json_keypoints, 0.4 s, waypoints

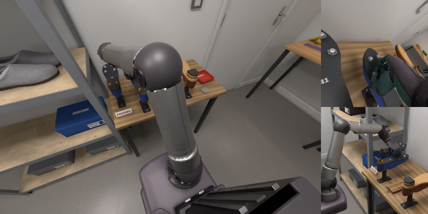R 607 43 167, 0 0 -100, 56 -83 0, 5, tips 18 33 106, 18 61 108, 7 45 63, -10 42 56, -22 42 51. Base. Camera 11 124 626, 56 -25 -79, -40 -91 0
{"arm": {"points": [606.3, 43.1, 287.4, 599.8, 53.7, 167.4, 613.8, 33.1, 167.4], "thumb": [18.3, 32.8, 105.8], "index": [17.9, 60.9, 108.2], "middle": [6.6, 44.7, 62.8], "ring": [-10.1, 42.2, 56.4], "little": [-21.8, 41.8, 51.3]}, "base": [0.0, 0.0, 0.000]}

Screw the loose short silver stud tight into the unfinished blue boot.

{"arm": {"points": [606.3, 42.9, 286.7, 591.2, 49.1, 166.7, 621.3, 36.3, 166.7], "thumb": [18.2, 27.9, 106.4], "index": [16.8, 66.6, 107.3], "middle": [6.7, 44.3, 63.5], "ring": [-9.6, 41.0, 56.7], "little": [-21.1, 40.9, 52.0]}, "base": [0.0, -0.1, 0.000]}
